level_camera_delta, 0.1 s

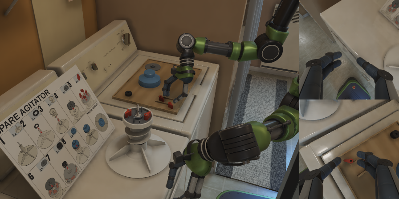R 104 706 1078, -45 86 -22, -64 -14 76, 37, tips 0 -28 145, 12 26 146, -12 26 146. L 77 639 516, -46 87 -20, -39 0 92, 36, tips 0 27 146, 12 -26 147, -12 -26 147. Base. Camera 776, 1 56 83, 100 -1 0

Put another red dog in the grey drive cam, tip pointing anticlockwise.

R499520498501499500500i500500500m500500500 L500500500500500500501t500501500i500500500m500500500 B500500500
